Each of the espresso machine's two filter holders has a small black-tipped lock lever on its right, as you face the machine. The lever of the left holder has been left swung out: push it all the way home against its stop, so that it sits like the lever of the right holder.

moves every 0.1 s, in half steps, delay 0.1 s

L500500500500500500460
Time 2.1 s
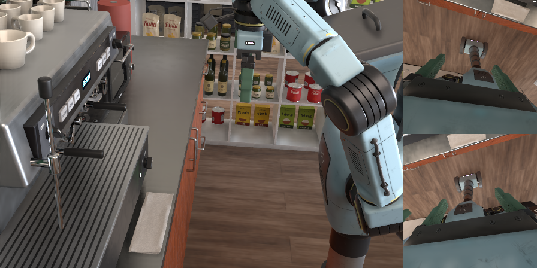C528 R526601558500600499507501600110e582584591 L526607495500600499507501600110e568590446

L485506507501500507460
L464516520503502516460
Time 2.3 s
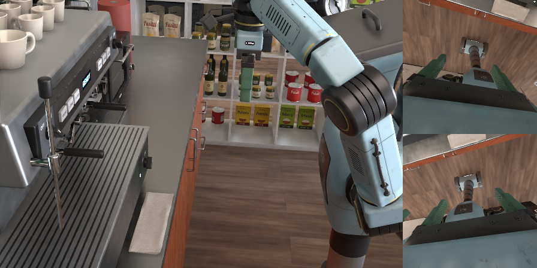C528 R526601558500600499507501600110e582584591 L525608495499600499507501600097e568590446

L443526532503504526460
L427534537504504533460e493502504
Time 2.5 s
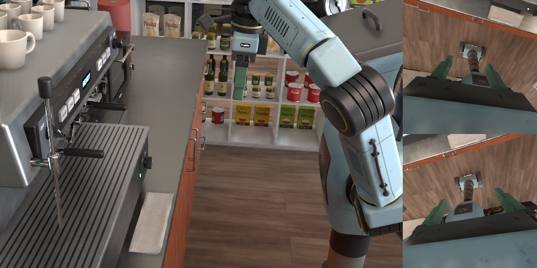C528 R526601558500600499507501600110e582584591 L521610498492600501508500600068e567590446

L420536541507504536460
L420534541505504537460e477512498
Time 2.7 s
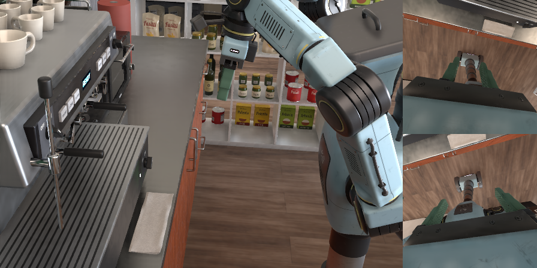C528 R526601558500600499507501600110e582584591 L512614503479598503510499600040e566590446

L419534544505504537468e470516499
L417534544506504539500
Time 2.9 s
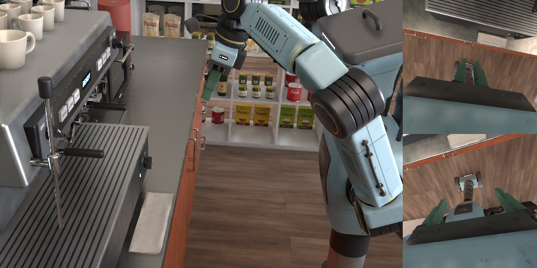C528 R526601558500600499507501600110e582584591 L504617507466594505511499599011e563591447

L419532544506504539500
L421532543506504539500
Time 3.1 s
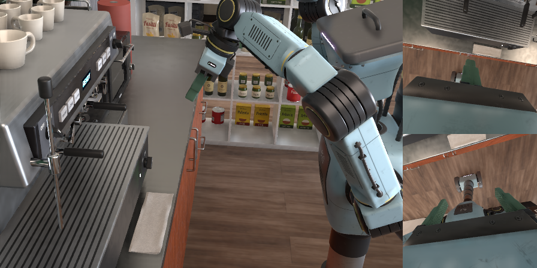C528 R526601558500600499507501600110e582584591 L495621512453588508513498599000e560593447

L421530543506504539500
L418530542506504539500e483506520
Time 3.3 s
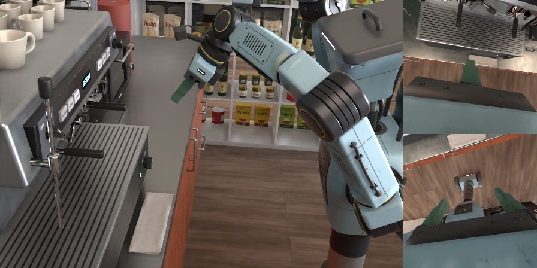C528 R526601558500600499507501600110e582584591 L486625517441580511515498599000e558594448

L419530544506504539500e482504525
L422530544505504537500e479506531
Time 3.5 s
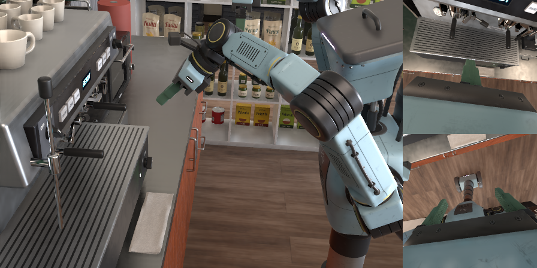C528 R526601558500600499507501600110e582584591 L478628522431571514517498598000e556595450

L422530541505504537500e473512533
L421530540506504539500e459526529
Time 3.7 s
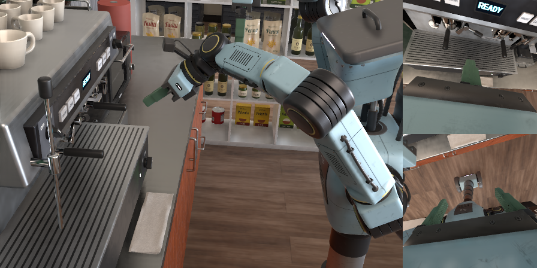C528 R526601558500600499507501600110e582584591 L469631527422561516519498598000e553595454

L421530540506504539500e454532533
L422528541506504539500
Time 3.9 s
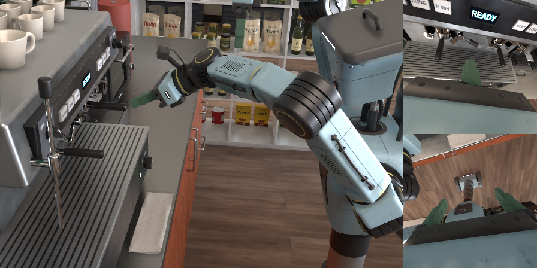C528 R526601558500600499507501600110e582584591 L461635532415549519521498598000e549598457

L428526542507504536500
L436524538506504532500
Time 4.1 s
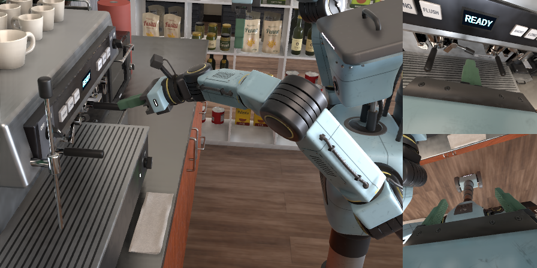C528 R526601558500600499507501600110e582585591 L453638536409536522523499597000e545602462

L446520529505504527500
L461516522504504523500
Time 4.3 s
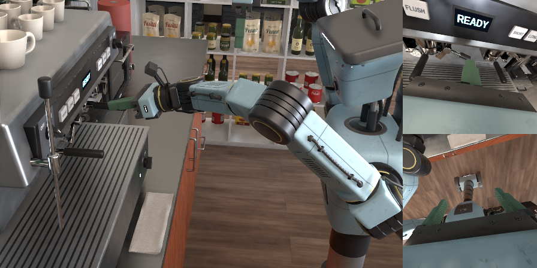C528 R526601558500600499507501600110e582585591 L446640541406526524524499597000e540606466

L476508512502502514500
hold
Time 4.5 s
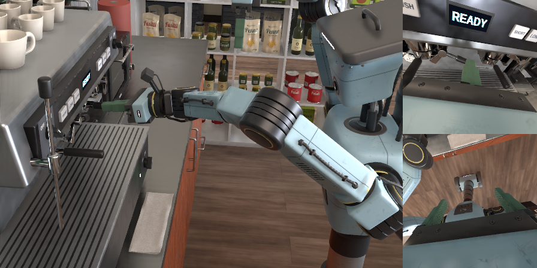C528 R526601558500600499507501600110e582585591 L443642543405519525526500597000e536611468

hold
hold
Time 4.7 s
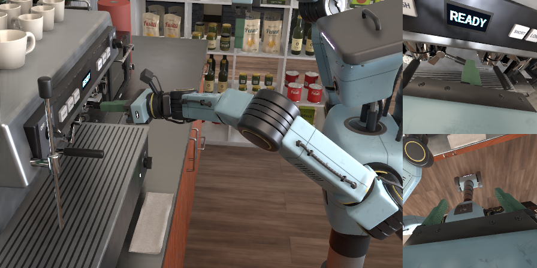C528 R526601558500600499507501600110e582585591 L442642543405518525526500597000e535612469

hold
hold
L475506508
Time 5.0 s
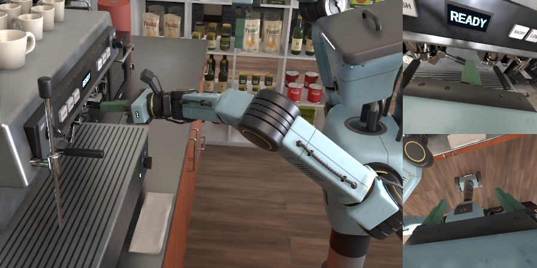C528 R526601558500600499507501600110e582585591 L442642543405518525526500597000e535612469

L450510515
L442516517
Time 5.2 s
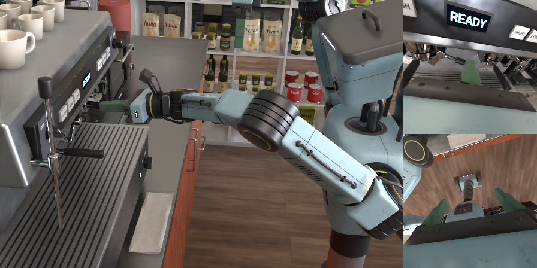C528 R526601558500600499507501600110e582585591 L440642543405518525526500597000e534613470

L449516514
L467522504500498500500e476540512
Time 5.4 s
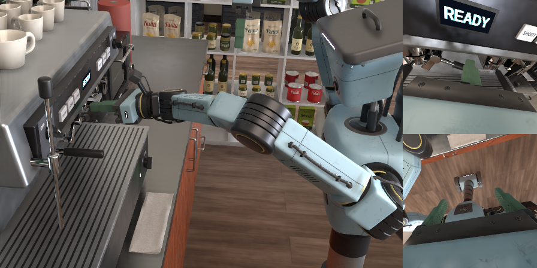C528 R526601558500600499507501600110e582585591 L434644545405518525526500597000e532617474

L485530494500496500500
L492538484500492497500
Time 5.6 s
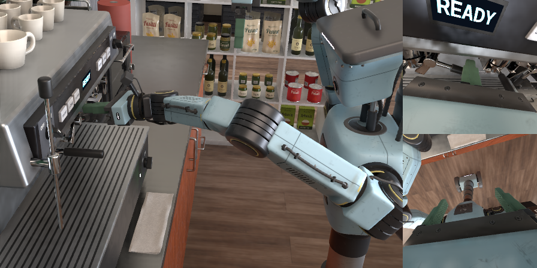C528 R526601558500600499507501600110e582584591 L430646546405518525525500597000e529621476

L494544474499488493500
L495544465499486493500
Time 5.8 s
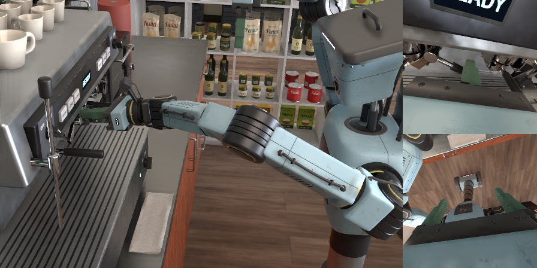C528 R526601558500600499507501600110e582584591 L429650545404519522522500597000e528623476

L495536460499488493500
L495526457499488493500
